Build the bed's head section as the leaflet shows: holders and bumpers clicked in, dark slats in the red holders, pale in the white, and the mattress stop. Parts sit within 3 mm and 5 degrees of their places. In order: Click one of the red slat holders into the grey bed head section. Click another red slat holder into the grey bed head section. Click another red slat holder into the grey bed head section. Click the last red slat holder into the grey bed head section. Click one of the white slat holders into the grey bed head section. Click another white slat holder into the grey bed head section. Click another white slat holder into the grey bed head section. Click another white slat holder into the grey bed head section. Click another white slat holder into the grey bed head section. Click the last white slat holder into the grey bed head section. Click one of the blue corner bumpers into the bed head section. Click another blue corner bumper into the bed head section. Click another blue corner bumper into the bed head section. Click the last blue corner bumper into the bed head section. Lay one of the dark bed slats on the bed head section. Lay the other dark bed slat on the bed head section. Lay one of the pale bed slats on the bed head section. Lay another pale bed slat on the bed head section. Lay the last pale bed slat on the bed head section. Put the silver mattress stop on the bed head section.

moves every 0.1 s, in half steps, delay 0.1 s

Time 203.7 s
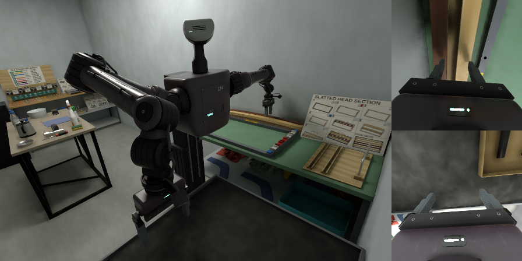C523 R476602336500600500427500432110e427511388 L639642623504600495428499431057e607551562

L481500541502500502500e424540560
L485498537504500502500e427536549
L485494541e440528534
L483494543502500500500
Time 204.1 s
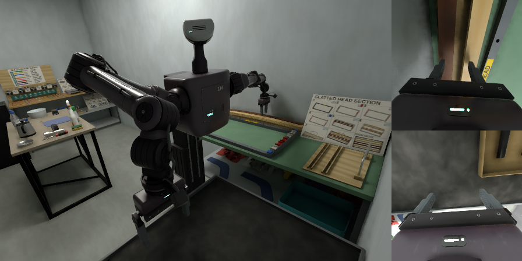C523 R476602336500600500427500432110e427511388 L634642634502600498428500431057e590560576

L479496548502500502500
L481500545502500502500
L488502529
L493504513
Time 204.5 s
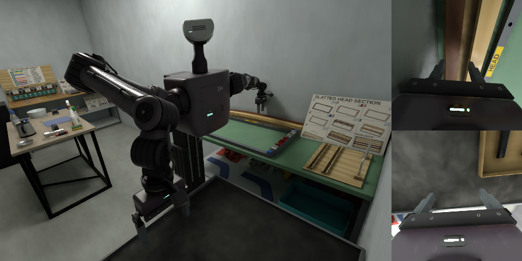C523 R476602336500600500427500432110e427511388 L631642644500600499428500431057e583563579

L498508504502500500500
L498510500
L500506500
hold
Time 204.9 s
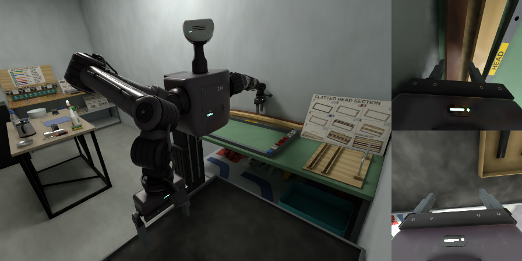C523 R476602336500600500427500432110e427511388 L630644646500600500428500430057e583564579

hold
hold
L498506500
L498516500
